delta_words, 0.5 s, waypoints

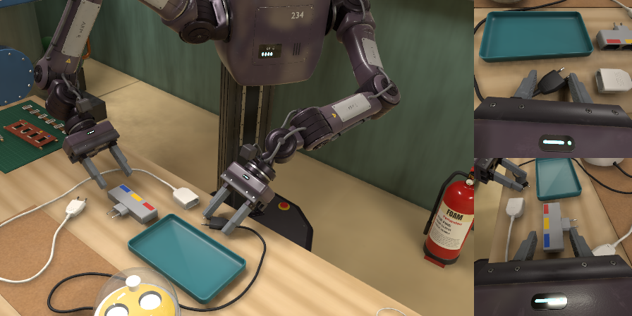R -237 616 805, 61 56 -56, -68 0 -74, 56. L -6 655 720, -62 60 -51, -64 -1 76, 55. Camera 671, 3 57 82, 100 -5 0

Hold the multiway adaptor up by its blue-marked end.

R away 1 L left 2 near 1 tipaway 0
